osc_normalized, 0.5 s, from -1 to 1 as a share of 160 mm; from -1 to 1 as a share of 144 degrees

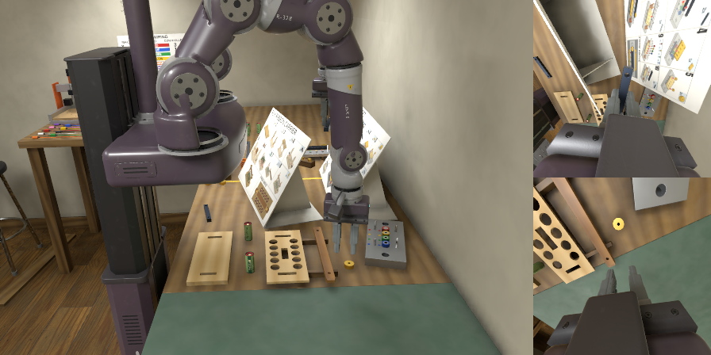R 369 -125 971, 1 1 -100, 97 -26 1, 25. L 386 257 1160, -1 1 -100, 96 -27 -1, 14. Base. Camera 193 -939 1488, 0 92 -39, 100 -2 -3

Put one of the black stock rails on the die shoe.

[-0.097, -0.111, 0.002, 0.000, 0.000, 0.000, 0.46, 0.401, -0.710, -0.189, 0.002, 0.001, 0.000, 0.88, 0.000, 0.000, 0.000]
